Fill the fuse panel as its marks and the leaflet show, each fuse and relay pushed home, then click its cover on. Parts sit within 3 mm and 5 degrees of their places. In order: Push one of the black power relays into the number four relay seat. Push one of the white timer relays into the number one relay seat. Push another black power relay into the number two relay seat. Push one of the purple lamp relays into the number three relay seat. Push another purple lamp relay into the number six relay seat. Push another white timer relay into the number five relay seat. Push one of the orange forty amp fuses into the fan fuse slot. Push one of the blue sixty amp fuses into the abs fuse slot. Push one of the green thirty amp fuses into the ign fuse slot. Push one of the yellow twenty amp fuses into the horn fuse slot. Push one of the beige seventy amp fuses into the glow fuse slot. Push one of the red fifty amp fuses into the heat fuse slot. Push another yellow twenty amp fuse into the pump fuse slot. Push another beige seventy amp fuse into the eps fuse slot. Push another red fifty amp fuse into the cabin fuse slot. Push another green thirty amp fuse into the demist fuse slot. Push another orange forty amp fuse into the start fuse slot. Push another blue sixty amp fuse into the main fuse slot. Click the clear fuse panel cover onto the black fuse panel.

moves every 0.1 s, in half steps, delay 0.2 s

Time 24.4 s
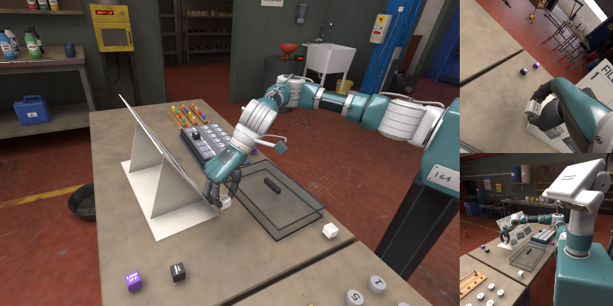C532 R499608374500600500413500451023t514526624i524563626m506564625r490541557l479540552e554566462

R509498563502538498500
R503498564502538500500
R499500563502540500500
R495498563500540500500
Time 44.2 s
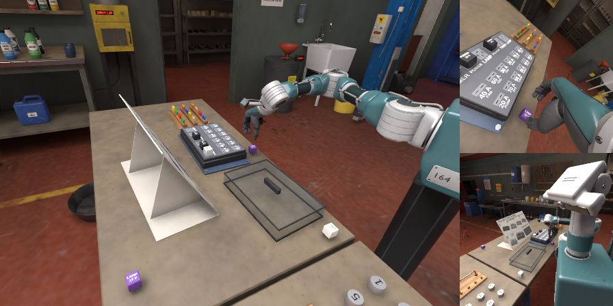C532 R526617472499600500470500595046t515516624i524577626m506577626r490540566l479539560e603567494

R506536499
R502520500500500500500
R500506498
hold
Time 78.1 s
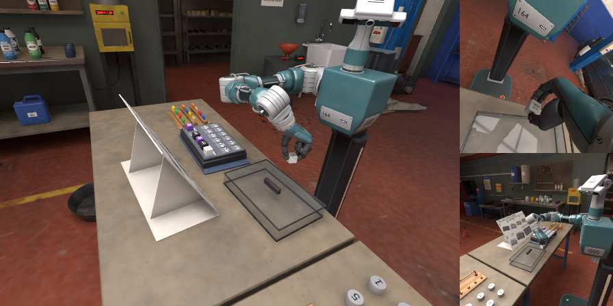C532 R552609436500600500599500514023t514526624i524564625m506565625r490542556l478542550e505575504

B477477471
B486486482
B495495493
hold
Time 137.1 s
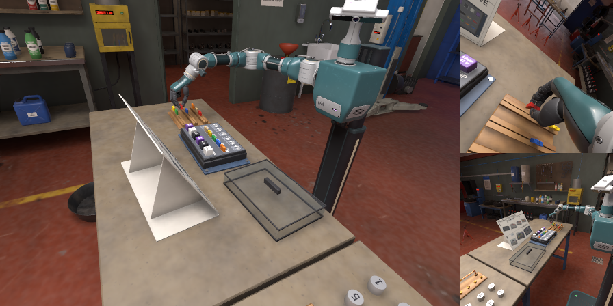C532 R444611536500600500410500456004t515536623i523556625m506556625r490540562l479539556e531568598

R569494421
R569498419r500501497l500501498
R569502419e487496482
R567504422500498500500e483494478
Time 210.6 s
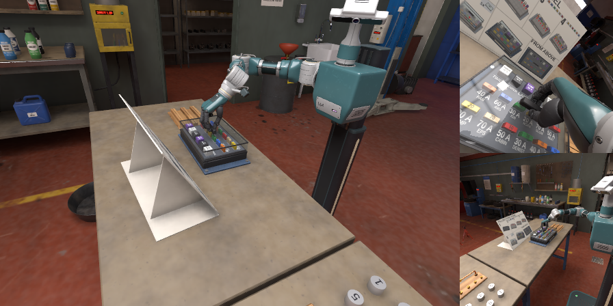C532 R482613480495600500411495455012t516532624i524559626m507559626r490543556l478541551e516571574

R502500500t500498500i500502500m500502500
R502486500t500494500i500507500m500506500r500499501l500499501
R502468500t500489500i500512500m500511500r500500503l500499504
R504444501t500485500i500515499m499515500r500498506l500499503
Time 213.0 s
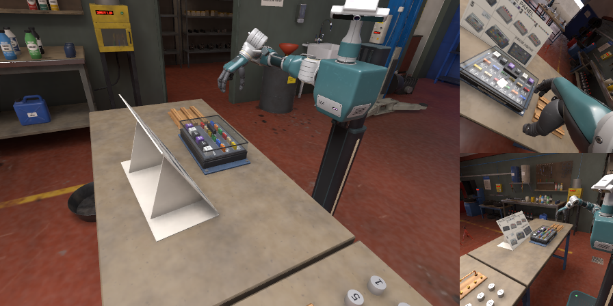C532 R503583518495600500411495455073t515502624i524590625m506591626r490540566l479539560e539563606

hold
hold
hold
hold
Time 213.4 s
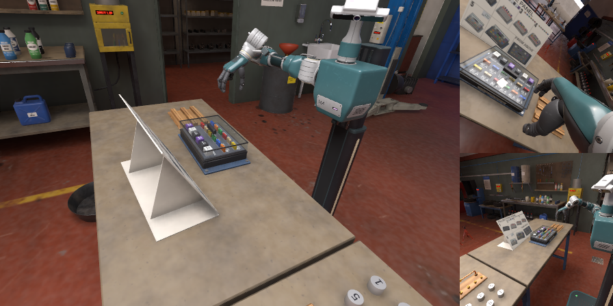C532 R503583518495600500411495455073t515502624i524590625m506591626r490540566l479539560e539563606

done
